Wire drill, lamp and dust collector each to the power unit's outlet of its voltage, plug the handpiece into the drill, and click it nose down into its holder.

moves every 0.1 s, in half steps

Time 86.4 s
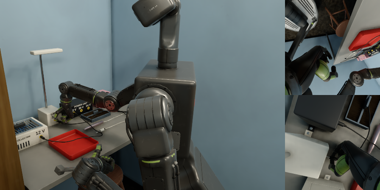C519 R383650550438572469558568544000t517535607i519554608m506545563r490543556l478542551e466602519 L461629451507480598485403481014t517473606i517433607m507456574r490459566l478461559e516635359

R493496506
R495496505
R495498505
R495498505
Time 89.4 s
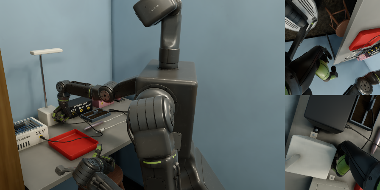C519 R379650552439573469559568543000t510538604i519556608m506545563r490543556l478542551e460591520 L462629450507480598485403481014t517473606i517433607m507456574r490459566l478461559e516635359

R485490514
R483490514
hold
Rt513527479i508470474
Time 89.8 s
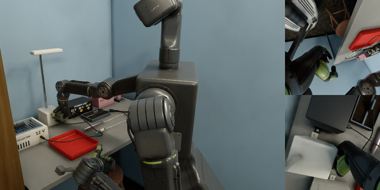C519 R378650553439573469560568543000t508539604i519556608m506545563r490543556l478542551e458587521 L462629450507480598485403481014t517473606i517433607m507456574r490459566l478461559e516635359

hold
hold
R492492508
R497494503
R501496498
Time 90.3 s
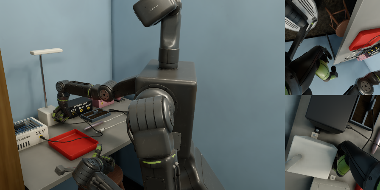C519 R378649553438573470559568543000t508539604i519556608m506545563r490543556l478542551e460590520 L461629450507480598485403481014t517473606i517433607m507456574r490459566l478461559e516635359

R505498495
hold
hold
hold
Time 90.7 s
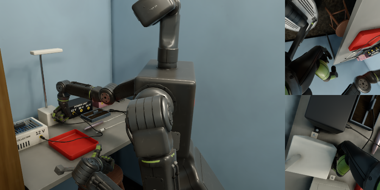C519 R379650553438572470559568543000t510539604i519556608m506545563r490543556l478542551e461594520 L461629451507480598485403481014t517473606i517433607m507456574r490459566l478461559e516635359

Rt507515491i504482489
Rt499500500i500499500
Rt500498500i500502500
Rt500497500i500504500
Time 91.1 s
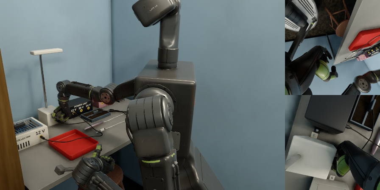C519 R379649553438572469558569543000t509536605i519558609m506545563r490543556l478542551e461594520 L461629451507480598485403481014t517473606i517433607m507456574r490459566l478461559e516635359

R501498496500500500500t503491500i499510499m500499503r500499502l500499501
Rt505487503i498512499m500500506r501497503l501497503
Rt507491502i499508499m500499507r500498506l500498504
Rt505497501i500502500m500500506r500499504l501499506
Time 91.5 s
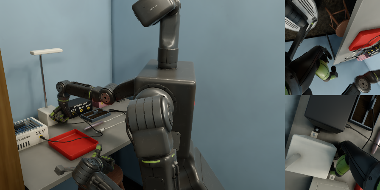C519 R379650552438572469559569543016t514525607i517569608m506544569r490540559l478540553e461594520 L461629451507480598485403481014t517473606i517433607m507456574r490459566l478461559e516635359

Ri500499500m500500505l501499505
Rt502502499r500500502
Rm500500502r500500502l500500502
Rr500500502
Rt502501500m500500501r500500502l500500501
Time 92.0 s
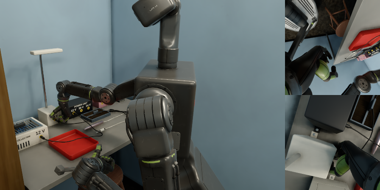C519 R379650552438572469558569543014t516526606i517568608m506544574r490540564l478539559e461594520 L461629451507480598485403481014t517473606i517433607m507456574r490459566l478461559e516635359

R503498497r500500502
R507498494r500500502
R510498491
R515496486
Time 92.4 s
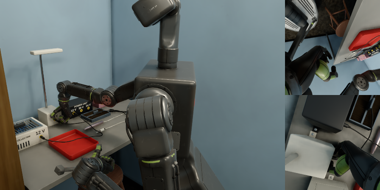C519 R380650551438572470559568543014t518527606i517568608m506544574r490540566l479539559e463597520 L461629451507480598485403481014t517473606i517433607m507456574r490459566l478461559e516635359

R519496483t499500500
R521496483
R517496486
R514498489
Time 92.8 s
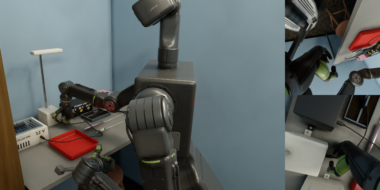C519 R384649548438572470559568544014t517527606i517568608m506544574r490540566l479539559e467603518 L461629451507480598485403481014t517473606i517433607m507456574r490459566l478461559e516635359

R508498492
hold
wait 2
Rt501505500i501495500
hold
